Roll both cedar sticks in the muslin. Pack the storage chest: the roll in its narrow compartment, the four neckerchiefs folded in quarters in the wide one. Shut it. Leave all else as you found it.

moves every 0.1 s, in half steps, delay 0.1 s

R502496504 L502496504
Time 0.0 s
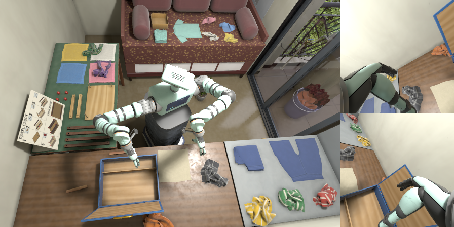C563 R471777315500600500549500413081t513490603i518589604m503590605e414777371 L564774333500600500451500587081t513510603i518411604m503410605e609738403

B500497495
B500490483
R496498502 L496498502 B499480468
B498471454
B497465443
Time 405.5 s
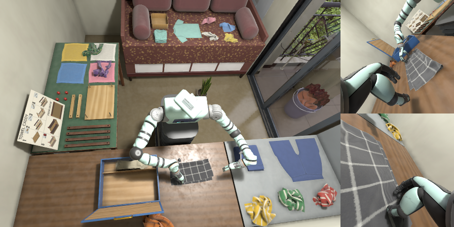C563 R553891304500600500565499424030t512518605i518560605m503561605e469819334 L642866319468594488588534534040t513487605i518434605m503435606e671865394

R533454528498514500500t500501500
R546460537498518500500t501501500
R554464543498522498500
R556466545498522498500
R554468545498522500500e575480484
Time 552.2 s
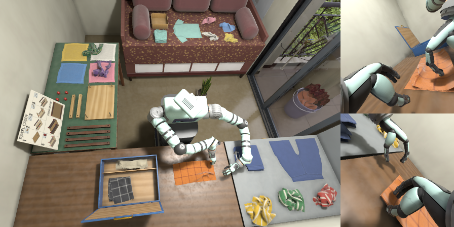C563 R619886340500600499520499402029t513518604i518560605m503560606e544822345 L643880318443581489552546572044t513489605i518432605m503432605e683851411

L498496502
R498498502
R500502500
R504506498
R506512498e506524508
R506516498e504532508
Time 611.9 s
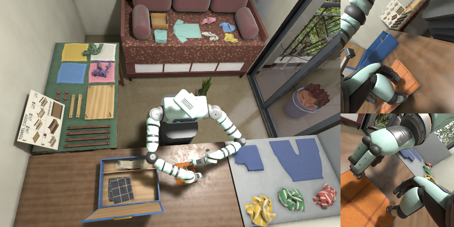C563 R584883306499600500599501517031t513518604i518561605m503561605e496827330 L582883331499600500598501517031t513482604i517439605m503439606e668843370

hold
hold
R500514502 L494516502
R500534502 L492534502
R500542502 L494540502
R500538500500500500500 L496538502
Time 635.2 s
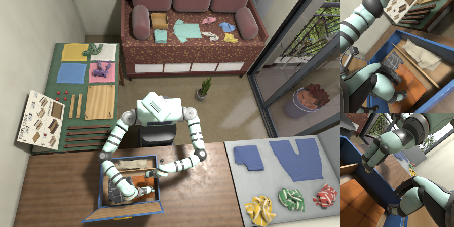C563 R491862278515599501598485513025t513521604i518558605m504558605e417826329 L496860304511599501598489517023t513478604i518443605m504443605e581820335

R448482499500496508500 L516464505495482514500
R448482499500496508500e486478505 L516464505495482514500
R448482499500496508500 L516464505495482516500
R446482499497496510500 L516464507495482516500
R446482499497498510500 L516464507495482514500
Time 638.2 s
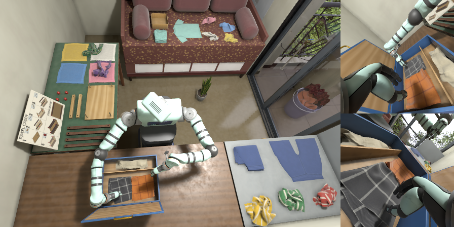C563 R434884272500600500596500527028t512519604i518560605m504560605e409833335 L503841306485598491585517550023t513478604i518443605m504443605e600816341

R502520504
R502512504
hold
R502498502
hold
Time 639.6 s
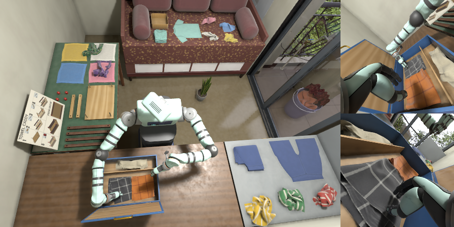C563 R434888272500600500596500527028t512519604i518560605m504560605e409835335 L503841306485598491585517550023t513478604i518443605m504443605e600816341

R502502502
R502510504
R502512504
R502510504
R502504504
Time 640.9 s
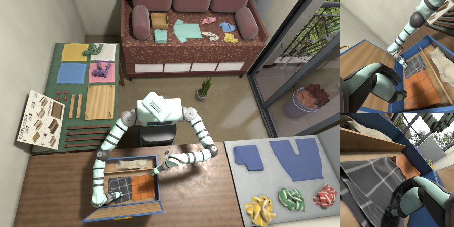C563 R434891272500600500596500527028t513519604i518560605m503560605e411837334 L503841306485598491585517550023t513478604i518443605m504443605e600816341

hold
Rt501500501
Ri500500501
hold
Rt500504500i500497500m500496500
Rt500506500i500494500m500495500
Rt500507500i500494500m500495500
R500500504i500494500m500495500
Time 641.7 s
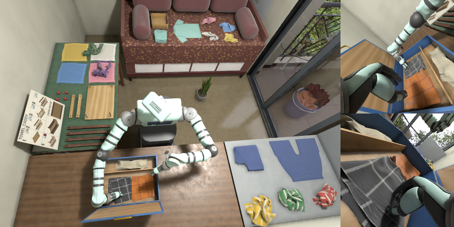C563 R434891272500600500596500527022t512522605i518556606m503556605e411837334 L503841306485598491585517550023t513478604i518443605m504443605e600816341

Rt500507499i500493499m500495500
R502500502t500508499i500493499m500495500
Ri500494500m500495500
Rt500507500i500495500m500495500
Rt500506500i500494500m500495500
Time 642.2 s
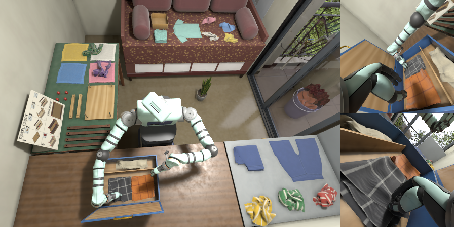C563 R434891272500600500596500527007t512528605i518548606m503548605e411837334 L503841306485598491585517550023t513478604i518443605m504443605e600816341

Rt500507500i500493500m500494500
Rt500508499i500493499m500494500
Rt501509499i500493498m500494500
Ri500496499
Rt501512496i499494497m500497498
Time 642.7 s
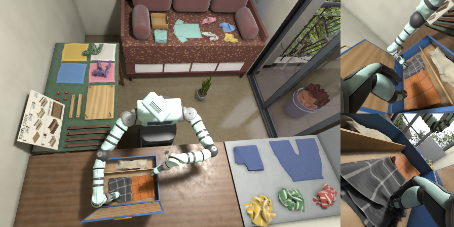C563 R434891272500600500596500527000t512531606i518541605m503542606e411837334 L503841306485598491585517550023t513478604i518443605m504443605e600816341

Rt502519494i498490496m501495497
R502500504t503524491i498488494m501493496
hold
hold
R502500504i499492496
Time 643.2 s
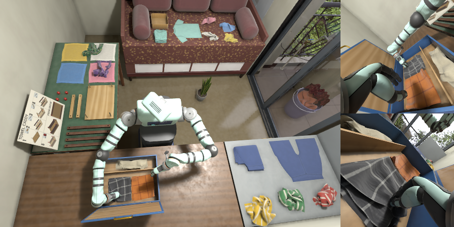C563 R434891272500600500596500527000t511533606i518536603m503543606e411837335 L503841306485598491585517550023t513478604i518443605m504443605e600816341

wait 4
R500502502
hold
R502500504
hold
hold
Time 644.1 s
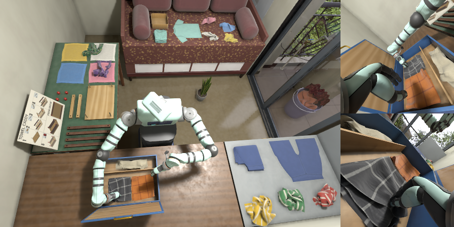C563 R434891272500600500596500527000t511533606i517537604m503543606e411837334 L504841306485598491585517550023t513478604i518443605m504443605e600816341

hold
hold
R498494504
R496486504
R496480504
R496478506 L502496504
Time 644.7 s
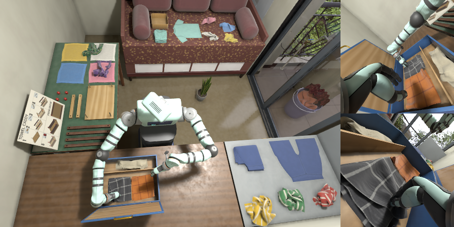C563 R433890272500600500596500527000t511533606i517537604m503543606e410836335 L503841306485598491585517550023t513478604i518443605m504443605e600816341

R498484506
hold
hold
hold
hold
hold
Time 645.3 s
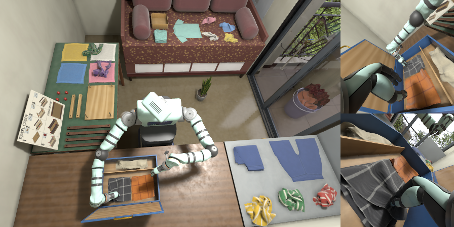C563 R432888272500600500596500527000t511533606i517537604m503543606e409835335 L503841306485598491585517550023t513478604i518443605m504443605e600816341

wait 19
R498496506500502500500
R494494508500504500500
R488494507500508500500
R483496509500510500500
R485500509500508500500
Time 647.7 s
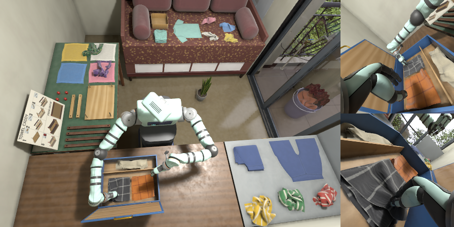C563 R429888273500600500598500522000t511533606i517537604m503543606e406835337 L503841306485598491585517550023t513478604i518443605m504443605e600816341

R485502509500508500500
R489504509500508500500
R494504508500506500500
R494502506500504500500
hold
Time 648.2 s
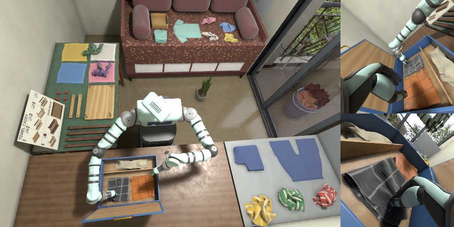C563 R427889274500600500599500516000t511533606i517537604m503543606e403836339 L503841306485598491585517550023t513478604i518443605m504443605e600816341

R500498504
hold
hold
hold
hold
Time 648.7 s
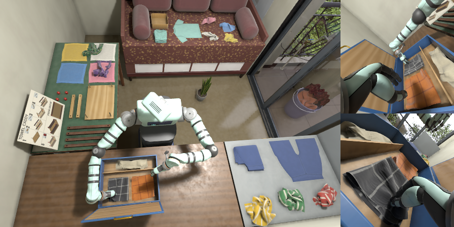C563 R426890274500600500599500515000t511533606i517537604m503543606e403836340 L503841306485598491585517550023t513478604i518443605m504443605e600816341

Rt503516494i500496498m501496497
Rt502502498i501508501m500505499
Rt502489499i501516502m500514500
Rt502487499i501517501m500514499
Rt501487500i500514501
Rt500493500m500504500
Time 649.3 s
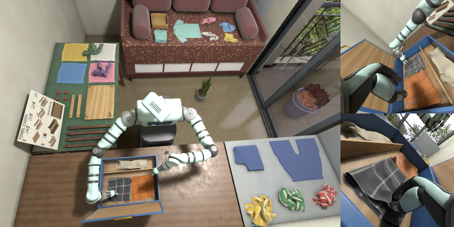C563 R426890274500600500599500515017t513525604i518553605m503556605e403836340 L503841306485598491585517550023t513478604i518443605m504443605e600816341

Rt500497500m500501500
hold
hold
R502492504
R502490504
R502490502
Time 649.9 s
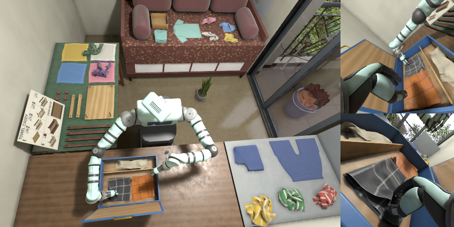C563 R426889274500600500599500515025t513521604i518558606m503558605e403836340 L503841306485598491585517550023t513478604i518443605m504443605e600816341

R502486502
R502480504
R508466504
R514450507500502500500
R522444509
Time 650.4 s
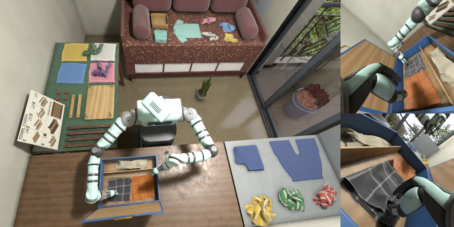C563 R427883274500600500599500515025t513521604i518558606m503558605e402834340 L503841306485598491585517550023t513478604i518443605m504443605e600816341

R527446512500502500500
R529446512
R529446512500502498500
R529448512500504498500
R529448512
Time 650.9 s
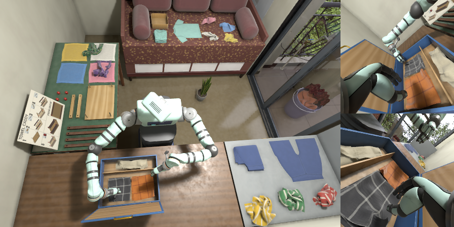C563 R434869277500600500599500513025t513521604i518558606m503558605e398828342 L503841306485598491585517550023t513478604i518443605m504443605e600816341

R529446512500502500500
R529448512e502472496
R525454511500502500500
R522462509
R514472507
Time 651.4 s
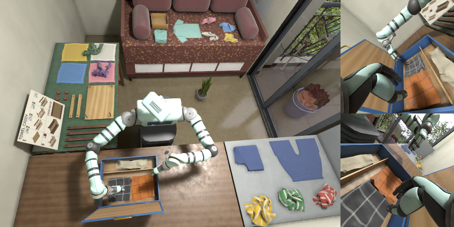C563 R441856279500600500599500511025t513521604i518558606m503558605e396821343 L503841306485598491585517550023t513478604i518443605m504443605e600815341

R510480505
hold
R504494504500502500500
hold
hold
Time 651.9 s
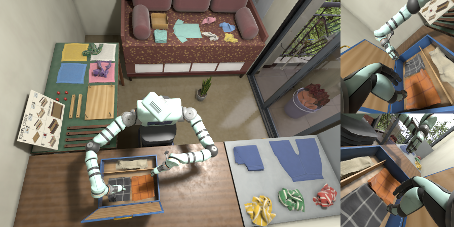C563 R443853280500600500600500510025t513521604i518558606m503558605e396819343 L503841306485598491585517550023t513478604i518443605m504443605e600815341

hold
hold
R502498502
hold
R502498502
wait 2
R496492502500508498500t500499500i500501500m500501500 L518496503500492502500t500503500i500498500m500498500
R490488503498516498500t500493500i500507500m500507500 L536494502500484502500t500508500i500492500m500492500
R484484505496524496500t500492500i500508500m500507500 L552492501498476500500t500509500i500492500m500491500
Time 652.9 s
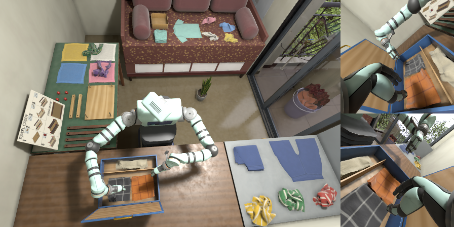C563 R442853279501600500600499505026t513520604i518558606m503559605e395819344 L506841306485598490582518554025t513479604i518442605m504442605e603815343

R480482505496532496500m500506500 L566492502498470500500m500494500
R478482507496536496500 L572492502498466500500
R478480507496536494500 L572492500498466500500
R476480505494534494500 L572492500498466500500
R476482503494534496500 L572492500498466500500
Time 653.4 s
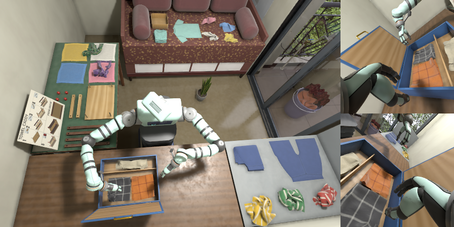C563 R437849280504600496597495478040t513513604i518566606m503566605e388816353 L522840305488598485565520573040t513487604i518435605m504435605e614812350

R478480505496536496500 L572492500498466500500
R478480505496536494500 L572490500498466500500
R478482505496534494500 L572490500500468500500
R478482505494534496500 L572492500500468500500
R478480505494536496500 L572494500498466500500
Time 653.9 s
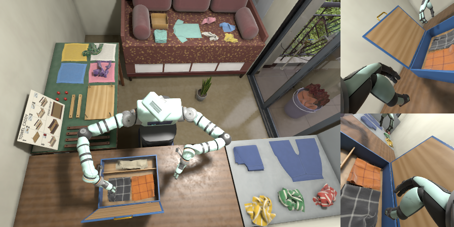C563 R429845281507599490582489444041t513513604i518566606m503566605e381809366 L544838304493598480536521591040t513487604i518435605m504434605e626806363

R476480505496536494500 L572492500498466500500
R476482505496534494500 L570492500498466498500
R478482505496534496500 L570492500498466498500
R478482505496536496500 L570492500498466500500
R478482505494536496500 L570492500498466500500
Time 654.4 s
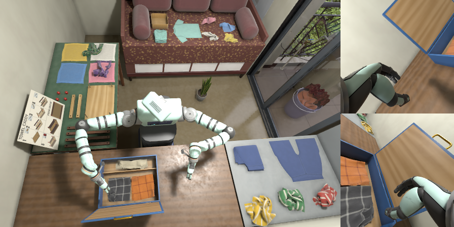C563 R423841281507598484561483422041t513513604i518566606m503566605e379802373 L562837304499597477508523597040t513487604i518435605m504434605e631803372

R478480505494536496500 L572490498498466500500
R478480505496536496500 L572490498498466500500
R476482505496534496500 L570492500498466500500
R476482505496534496500 L568494500498466500500
R482484505496530496500 L558494499498472500500
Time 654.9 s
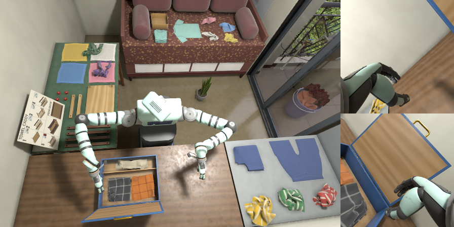C563 R416836281505597477527477407041t513513604i518566606m503566605e379793382 L584835303507597476473525593040t513487604i518435605m504434605e635800382

R486486503496524496500 L546494501500478498500
R490490503498516498500 L532494502500484498500
R494492504500510500500 L520496501498490500500
L510496501
R500496502 L504496502500498500500
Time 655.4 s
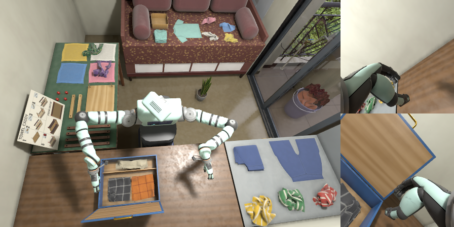C563 R413834282503597475510475404041t513513604i518566606m503566605e379792383 L594834302510597477459526587040t513487604i518435605m504434605e635800384

hold
hold
hold
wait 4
B499499498
B498499493
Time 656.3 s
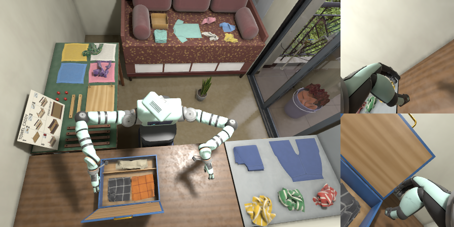C563 R413834282502597475510475404041t513513604i518566606m503566605e379792383 L594834302511597477458525587040t513487604i518435605m504434605e635800384

L498496502 B496498485
B493496477
B490494470
B487493463
B485493456
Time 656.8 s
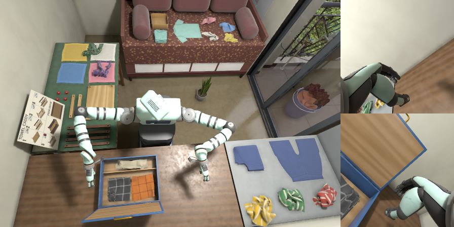C563 R401834291501597475503475403041t513513604i518566606m503566605e374791395 L583834299509597476464525590040t513487604i518435605m504434605e630800378

B483492450
B481490444
B480490438
B478489433
B476488429
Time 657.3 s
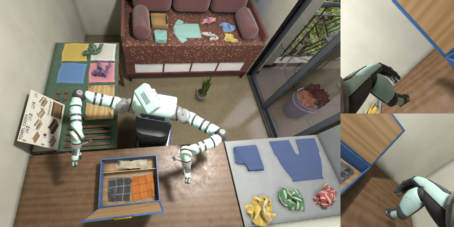C563 R367834329495597475481475405041t513513604i518566606m503566605e364792441 L546834295503597475485525596040t513487604i518435605m504434605e607800360

R500496506498500500500 B475488425
R502496506 B474488422
R504496502 B473487420
B473487419
B473487419
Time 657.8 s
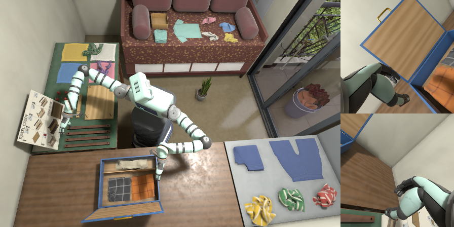C563 R339834382489597477457474414041t513513604i518566606m503566605e365791486 L503834302497597475511525596040t513487604i518435605m504434605e581800349

B473487419
B473488420
B474488422
B474488424
B475488426
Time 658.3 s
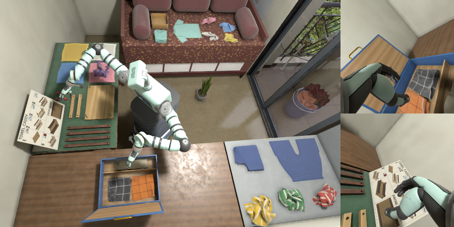C563 R325834456482597482430474433041t513513604i518566606m503566605e387791550 L453834326488597477543525587040t513487604i518435605m504434605e539800344

B477489430
B479489436
B480490441
B482491446
B484492452
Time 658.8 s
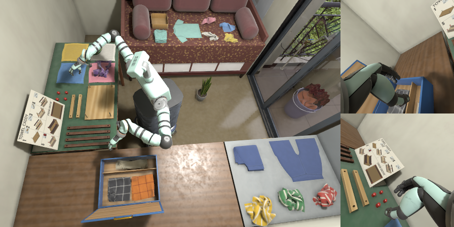C563 R330834508478597486417474451041t513513604i518566606m503566605e409791581 L425834352484597481561525575040t513487604i518435605m504434605e516800348

B487493459
B489494465
B491495473
B493497481
B496498488
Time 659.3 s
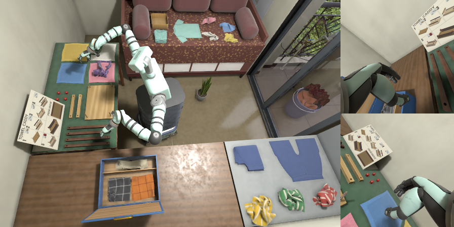C563 R340834540476597490410474464041t513513604i518566606m503566605e429792600 L410834372481597483572525565040t513487604i518435605m504434605e500800354

hold
hold
hold
L502496506500508500500
L503492516500516498500
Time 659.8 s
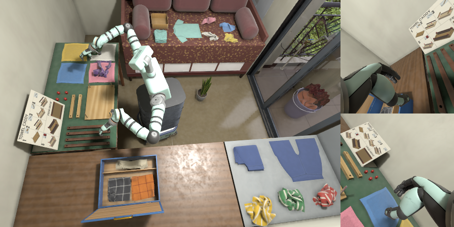C563 R342834544476597491410474466041t513513604i518566606m503566605e432791603 L408834375480597484574525562040t513487604i518435605m504434605e498800355

L503492522500524498500
L499494526500532498500
L496494528498534496500
L498494530498534496500
L498494530500536496500
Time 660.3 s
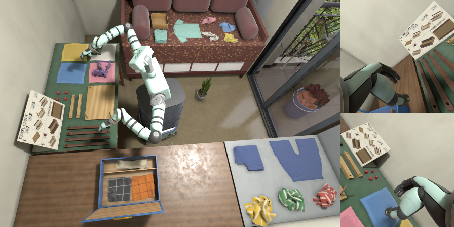C563 R342834544476597491410474466041t513513604i518566606m503566605e432791603 L408833381480597488587524543040t513487604i518435605m504434605e500799355

L498492530502536496500
L498492530500534496500
L498494530500534498500
L498494530500536498500
L498494530500536496500
